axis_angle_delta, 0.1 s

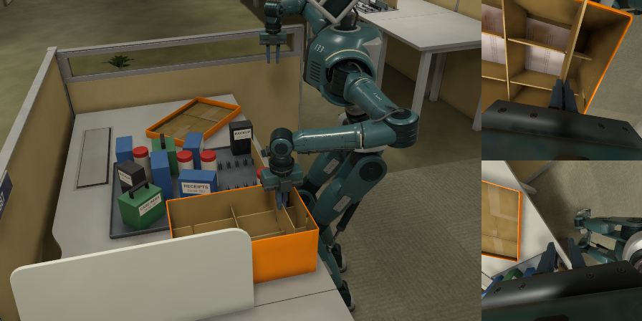R 274 -267 319, 1 0 -100, -100 0 -1, 26. L 260 525 167, 0 -1 -100, -96 -27 1, 2. Base. Camera 294 1526 949, 6 -84 -53, -100 -5 -4

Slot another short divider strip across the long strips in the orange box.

right position: 0.0 0.0 0.0
left position: 0.0 -0.1 -2.6; rotation: 0.20 -0.98 0.05 0.1; gripper: 0.0
base: 0.0 0.0 0.0
